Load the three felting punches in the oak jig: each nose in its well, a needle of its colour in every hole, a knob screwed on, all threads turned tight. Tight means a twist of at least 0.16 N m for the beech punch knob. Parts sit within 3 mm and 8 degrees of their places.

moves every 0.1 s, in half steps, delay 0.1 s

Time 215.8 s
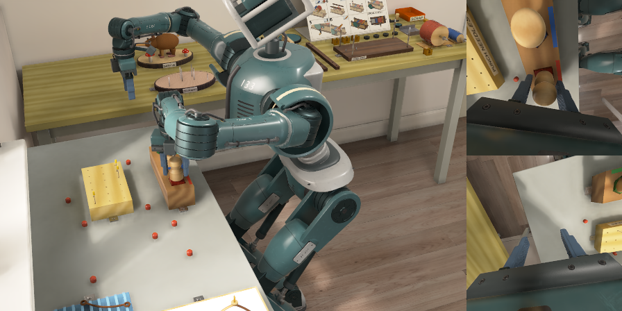C531 R414699672500600500533500406063e458659731 L457718584500600500599500487046e479648513

L500500500500500500460
L500500500500500500460
L500500500500500500490
L500500500500508500490
L500502500500544500490
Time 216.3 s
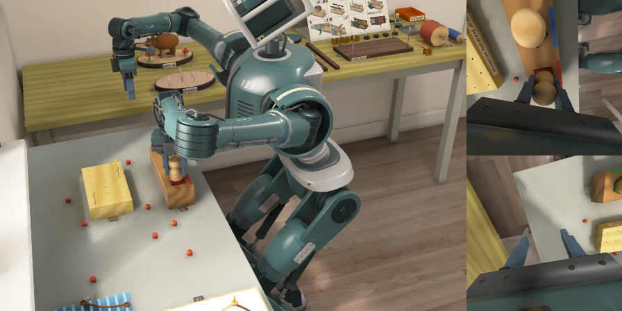C531 R414699672500600500533500406063e458659731 L457718584500600500599500486036e479648513

L500502500500586500500e497510500
L500504500500606500500
L500504500502610499500e501508494
L500504500502610499500
L500504500500612500500
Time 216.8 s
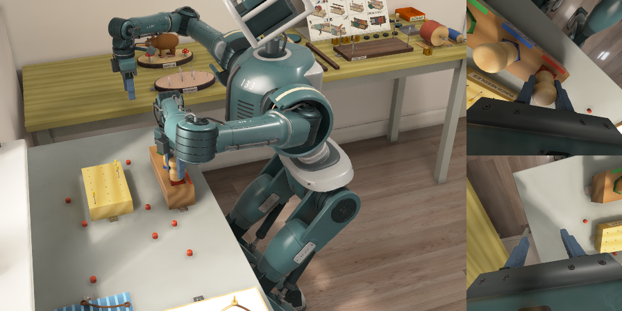C531 R414699672500600500533500406063e458659731 L457718584500600500542500409036e479650513

L500504500500610500500
L500504500500610500500
L500504500500610500500e499510498
L500504500500610500500
L500504500500610500500
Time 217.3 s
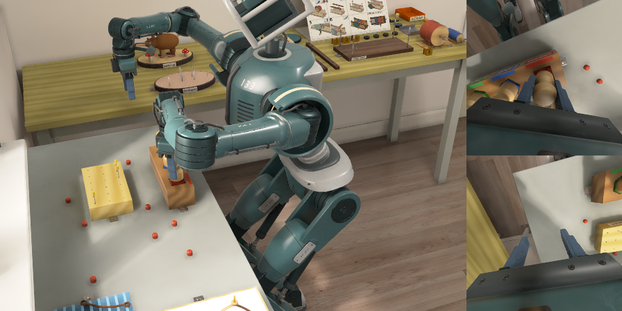C531 R414699672500600500533500406063e458659731 L457718585500600500454500411036e478654512

L500504497500610500500
L500504497500610500500e500506500
L499504498500610500500
L499504498499610498500
L499504498498610501500
